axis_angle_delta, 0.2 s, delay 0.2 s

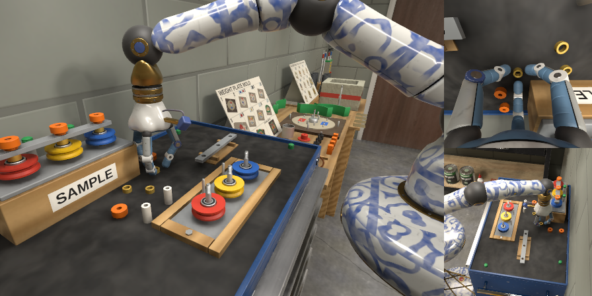R 622 194 20, 0 0 -100, 50 87 0, 29, tips 0 -23 146, 20 11 146, -19 11 146. Base. Camera 234 569 295, 45 -79 -41, -87 -50 1

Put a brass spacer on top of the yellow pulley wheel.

position: 0.0 0.0 -0.6; gripper: 3.0; thumb: 0.0 0.0 0.0; index: 0.1 0.1 0.0; middle: -0.1 0.1 0.0
base: 0.0 0.0 0.0
